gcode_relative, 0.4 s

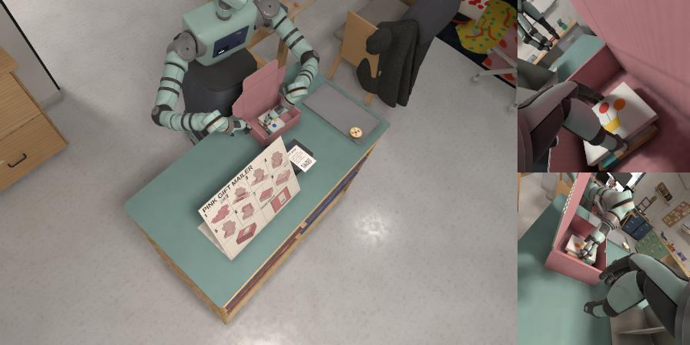R 535 -239 961, -8 9 -99, 29 96 7, 43, tips 13 12 105, 17 67 105, 3 68 105. L 513 -35 854, -13 -1 -99, -9 100 0, 72, tips 13 2 105, 17 -82 106, 3 -83 106. Base. Camera 1219 -732 2239, -34 31 -89, 60 80 5

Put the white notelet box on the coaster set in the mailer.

T1 G91 G1 X0.0 Y0.0 Z0.0 A0.0 B0.0 C0.0 S43.5
T2 G91 G1 X0.1 Y-0.1 Z-0.3 A0.0 B0.0 C0.0 S76.8
T2 M100 (thumb) -0.1 18.7 -1.3
T2 M100 (index) 0.6 -14.9 -2.0
T2 M100 (middle) -0.3 -8.8 -0.7
